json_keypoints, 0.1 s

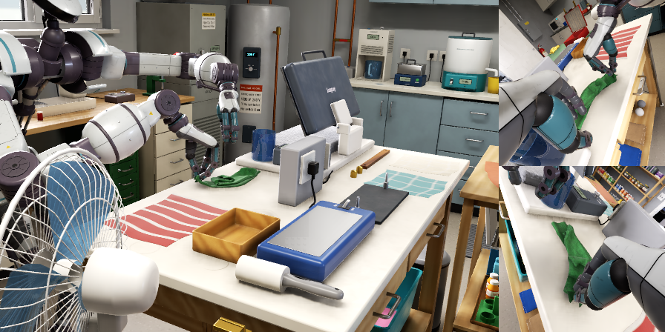R 708 47 922, 1 1 -100, 79 61 1, 0, tips 20 45 154, 29 59 154, 5 58 153. L 667 270 988, 10 -10 -99, -68 72 -14, 34, tips 21 -31 154, 30 -86 155, 6 -86 154. Base. Camera 1574 -1301 1417, -44 85 -28, 88 47 4
{"right": {"points": [706.6, 46.0, 1041.6, 700.4, 40.5, 921.5, 716.2, 52.7, 921.8], "thumb": [20.5, 45.1, 154.0], "index": [29.0, 59.3, 153.7], "middle": [5.5, 58.2, 153.4]}, "left": {"points": [655.4, 282.2, 1107.3, 648.3, 289.2, 984.6, 685.4, 250.0, 992.3], "thumb": [21.2, -30.6, 153.5], "index": [29.8, -85.5, 154.6], "middle": [5.6, -85.5, 154.4]}, "base": [0.0, 0.0, 0.000]}

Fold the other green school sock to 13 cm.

{"right": {"points": [716.8, 54.7, 1047.6, 707.4, 44.8, 927.9, 722.5, 57.9, 927.3], "thumb": [24.8, 77.7, 140.4], "index": [28.7, 40.6, 144.6], "middle": [6.7, 50.8, 148.6]}, "left": {"points": [655.5, 282.1, 1107.2, 648.3, 289.2, 984.5, 685.3, 250.0, 992.2], "thumb": [21.3, -30.4, 153.5], "index": [29.9, -85.6, 154.4], "middle": [5.8, -86.5, 154.7]}, "base": [0.1, 0.0, 0.000]}
